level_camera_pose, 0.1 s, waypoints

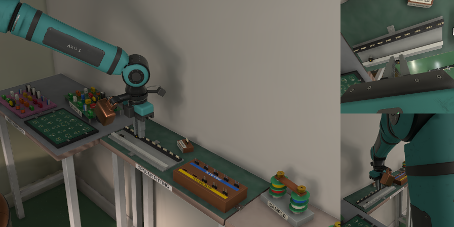R -97 693 1196, 2 100 4, 64 2 -77, 14. Base. Camera 764, 0 46 89, 100 -1 0
R476673549502600504564502423014 B500500500

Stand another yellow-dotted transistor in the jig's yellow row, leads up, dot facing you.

R486672537525594523565502424010
